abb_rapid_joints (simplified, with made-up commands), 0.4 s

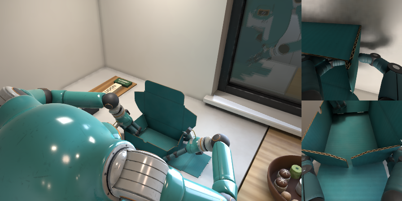R joints 39 37 -25 79 98 -70 16, 485 -105 31, 1 84 -55, 100 -2 -1, 126, tips 0 -88 138, 12 83 141, -12 79 143. L joints 52 48 -54 112 48 -73 -28, 465 109 26, 33 -24 -92, 13 97 -20, 25, tips 0 21 128, 12 -23 129, -12 -19 130. Torso joints 475. Base. Camera -271 -451 847, 70 44 -56, 53 -85 1
T_ROB_R: MoveAbsJ [38.5,37.2,-25.5,78.9,98.3,-70.5,16.2], v10, fine, tool0;
T_ROB_R: g_MoveTo 126.1;
T_ROB_R: Set_thumb [0.0,-87.6,137.8];
T_ROB_R: Set_index [11.5,83.0,140.9];
T_ROB_R: Set_middle [-11.5,79.2,142.9];
T_ROB_L: MoveAbsJ [51.7,47.7,-53.9,111.5,48.5,-72.6,-27.8], v10, fine, tool0;
T_ROB_L: g_MoveTo 25.4;
T_ROB_L: Set_thumb [0.0,21.2,127.6];
T_ROB_L: Set_index [11.5,-23.1,129.0];
T_ROB_L: Set_middle [-11.5,-19.4,129.6];
Set_torso [475.0];
Set_base [0.0,0.0,0.0];

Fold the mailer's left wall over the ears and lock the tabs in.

T_ROB_R: MoveAbsJ [38.5,37.3,-25.4,79.1,98.3,-70.4,16.3], v10, fine, tool0;
T_ROB_R: Set_thumb [0.0,-75.6,143.8];
T_ROB_R: Set_index [11.5,78.0,142.9];
T_ROB_R: Set_middle [-11.5,65.2,147.9];
T_ROB_L: MoveAbsJ [51.8,47.6,-54.0,111.7,48.2,-73.1,-27.6], v10, fine, tool0;
T_ROB_L: g_MoveTo 8.6;
T_ROB_L: Set_thumb [0.0,16.5,126.4];
T_ROB_L: Set_index [11.5,-17.6,128.0];
T_ROB_L: Set_middle [-11.5,-11.7,127.8];
Set_base [0.0,0.1,0.0];
